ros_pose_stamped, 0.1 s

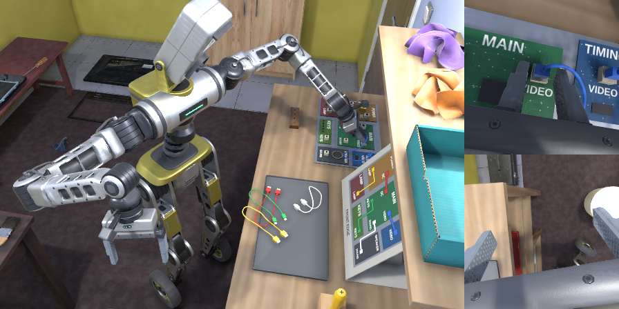R 397 -433 340, 27 -16 -95, -73 -68 -9, 110. L 432 619 50, 55 35 -76, 53 -85 0, 30. Base. Camera 897 -639 1167, -49 51 -70, 72 69 0
right_pose: {position: {x: 0.3972, y: -0.4328, z: 0.3405}, orientation: {x: 0.903, y: -0.401, z: 0.156, w: 0.019}}
right_gripper: {position: 0.1100}
left_pose: {position: {x: 0.4324, y: 0.6190, z: 0.0504}, orientation: {x: -0.900, y: -0.261, z: -0.336, w: 0.095}}
left_gripper: {position: 0.0298}
base: {forward: 0.0000, left: 0.0000, turn_left: 0.000}

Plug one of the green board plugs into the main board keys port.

right_pose: {position: {x: 0.3970, y: -0.4330, z: 0.3404}, orientation: {x: 0.903, y: -0.401, z: 0.156, w: 0.019}}
left_pose: {position: {x: 0.4255, y: 0.6143, z: 0.0644}, orientation: {x: -0.900, y: -0.261, z: -0.336, w: 0.094}}
